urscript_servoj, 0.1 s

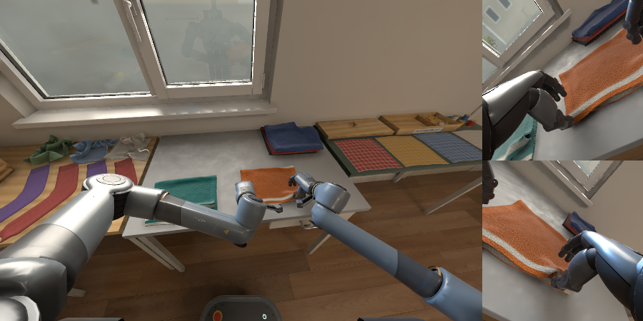R joints 0 57 -34 121 8 -47 53, 526 -232 803, 20 3 -98, 97 14 20, 44, tips 17 16 124, 26 77 125, 6 77 125, -15 77 121. L joints 61 33 -97 113 10 -90 116, 490 -26 805, 21 2 -98, -97 -14 -21, 45, tips 17 -16 124, 26 -77 125, 6 -77 125, -15 -77 121. Torso joints 623. Base. Head 0 45. Camera 131 0 1380, 71 0 -71, 0 -100 0
servoj([0.0032, 0.9984, -0.5882, 2.1171, 0.1387, -0.8209, 0.9251]) # right
rq_move(137) # right
set_thumb([0.017, 0.016, 0.124]) # right
set_index([0.026, 0.077, 0.125]) # right
set_middle([0.006, 0.077, 0.125]) # right
set_ring([-0.015, 0.077, 0.121]) # right
servoj([1.0668, 0.5769, -1.6862, 1.9731, 0.1714, -1.5785, 2.0267]) # left
rq_move(136) # left
set_thumb([0.017, -0.016, 0.124]) # left
set_index([0.026, -0.077, 0.125]) # left
set_middle([0.006, -0.077, 0.125]) # left
set_ring([-0.015, -0.077, 0.121]) # left
set_torso([0.623])
set_base([0.000, 0.000, 0.0000])
set_head([-0.0017, 0.7860])

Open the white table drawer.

servoj([0.0136, 1.0082, -0.5823, 2.1282, 0.1580, -0.8335, 0.9220]) # right
set_ring([-0.016, 0.077, 0.121]) # right
servoj([1.0725, 0.5830, -1.6738, 1.9860, 0.1811, -1.5864, 2.0171]) # left
set_thumb([0.017, -0.015, 0.124]) # left
set_index([0.027, -0.077, 0.125]) # left
set_middle([0.006, -0.078, 0.125]) # left
set_base([0.000, 0.000, 0.0005])
set_head([-0.0041, 0.7872])
